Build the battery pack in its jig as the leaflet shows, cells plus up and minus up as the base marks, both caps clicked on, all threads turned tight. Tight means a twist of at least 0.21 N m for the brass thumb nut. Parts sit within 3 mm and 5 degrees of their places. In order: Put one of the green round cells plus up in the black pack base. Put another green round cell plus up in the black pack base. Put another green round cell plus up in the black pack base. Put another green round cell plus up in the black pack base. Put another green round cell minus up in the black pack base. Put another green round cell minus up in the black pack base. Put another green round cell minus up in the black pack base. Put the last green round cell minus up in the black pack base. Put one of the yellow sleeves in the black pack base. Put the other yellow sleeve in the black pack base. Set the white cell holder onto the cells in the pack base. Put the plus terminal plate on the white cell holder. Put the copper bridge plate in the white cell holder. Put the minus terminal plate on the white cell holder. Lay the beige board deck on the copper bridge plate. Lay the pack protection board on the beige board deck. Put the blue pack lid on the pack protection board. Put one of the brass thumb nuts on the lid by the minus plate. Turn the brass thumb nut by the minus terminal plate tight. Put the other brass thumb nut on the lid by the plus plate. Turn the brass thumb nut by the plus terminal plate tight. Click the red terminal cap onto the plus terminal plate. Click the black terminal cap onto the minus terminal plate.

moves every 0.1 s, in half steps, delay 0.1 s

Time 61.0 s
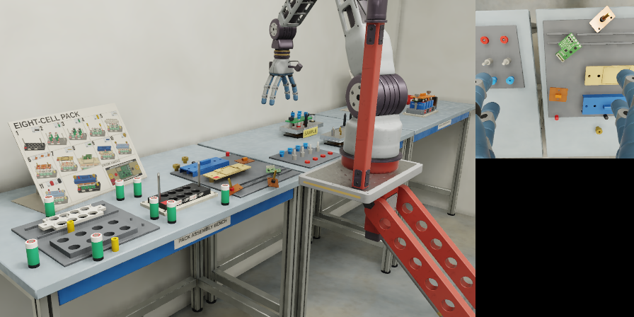C516 R539567683500600500433500425126t518426647i518574647m482574647r482426647e574451613

hold
B500504500
B500514500
B500528500
B500542500
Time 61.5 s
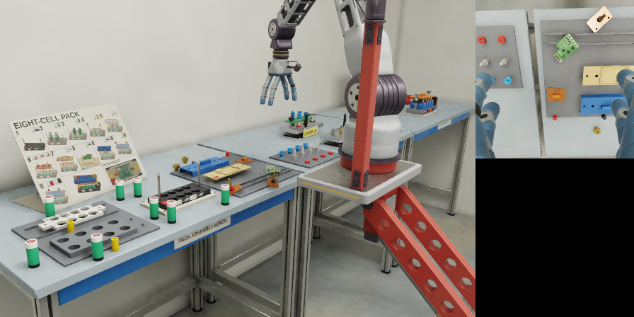C516 R537567680500600500433500425126t518426647i518574647m482574647r482426647e573451611

B500553500
B500561500
B500564500
B500564499
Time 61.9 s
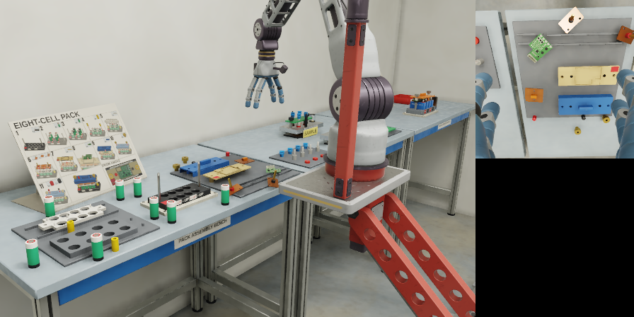C516 R522567663500600500433500425126t518426647i518574647m482574647r482426647e559451596

B500560499
B500553500
B500543500
B500530500
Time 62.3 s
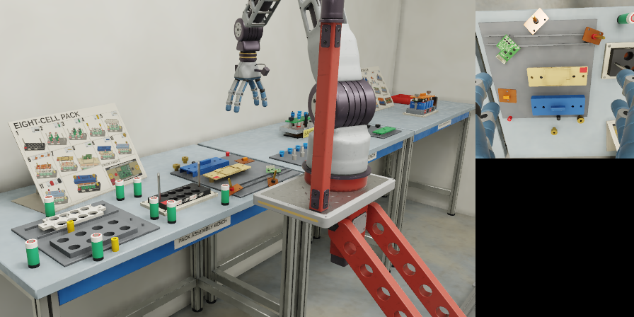C516 R506567645500600501433500425126t518426647i518574647m482574647r482426647e543451577

B500516500
hold
hold
hold
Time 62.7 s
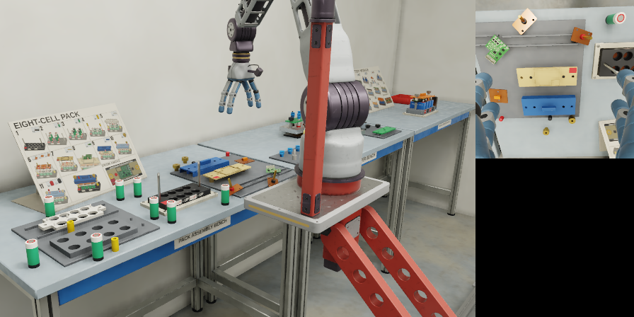C516 R502567641500600501433500425126t518426647i518574647m482574647r482426647e537451571

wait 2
E497503
E481519
E458542
E441559
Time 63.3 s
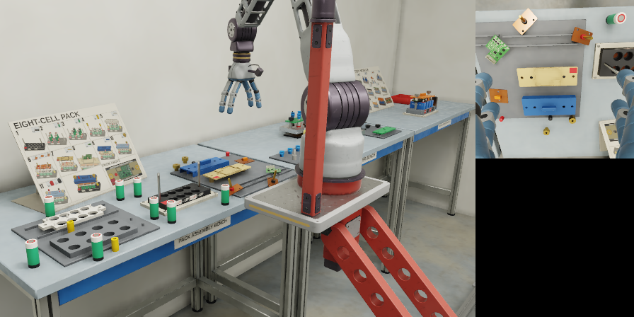C516 R502567641500600500433500425126t518426647i518574647m482574647r482426647e537451571

E445556
hold
hold
hold
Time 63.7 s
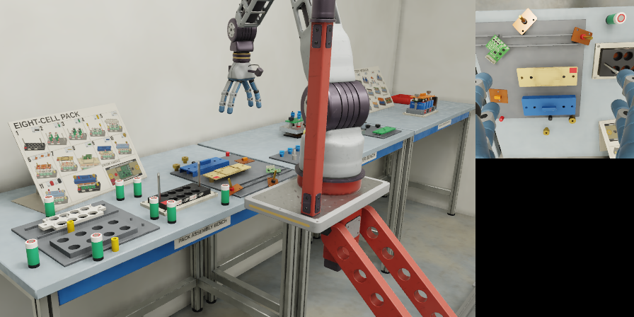C516 R502567641500600500433500425126t518426647i518574647m482574647r482426647e537451571

hold
hold
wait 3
R501498499
Re501506493
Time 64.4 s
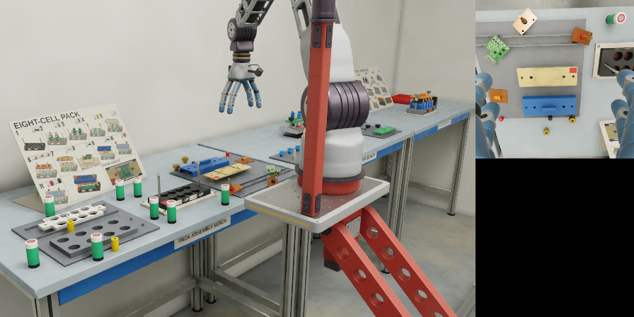C516 R502567641500600500433500425126t518426647i518574647m482574647r482426647e537451571

Re499510490
Re499516487
Re501516484
Re499522484
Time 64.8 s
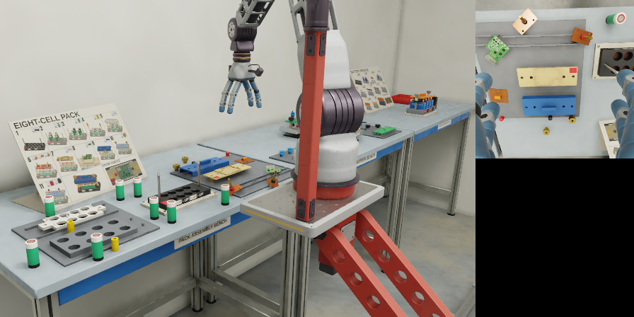C516 R503567641500600501433500425126t518426647i518574647m482574647r482426647e537453569

Re500524483
R500498500e500526483
Re500528483
Re500530483
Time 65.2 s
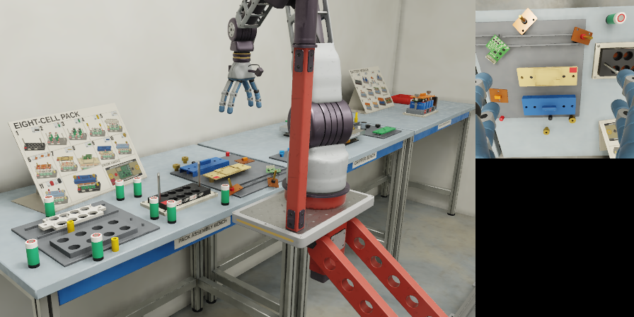C516 R502567641500600501433500425126t518426647i518574647m482574647r482426647e537458566

Re499532484
R500500500e499530484
Re499526487
Re499522490
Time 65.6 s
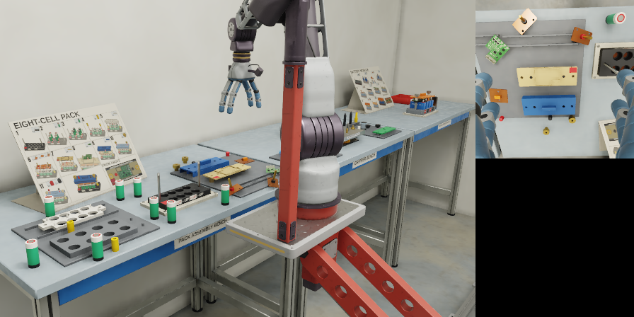C516 R502567641500600501433500425126t518426647i518574647m482574647r482426647e537464562

R501502501
R499502501e499510499
hold
hold
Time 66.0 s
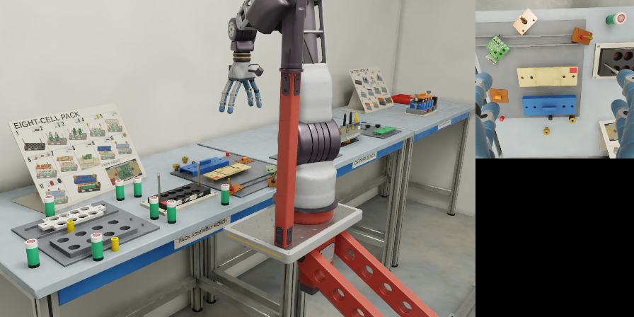C516 R502567641500600501433500425126t518426647i518574647m482574647r482426647e537467561

hold
hold
hold
R484506490499500499500
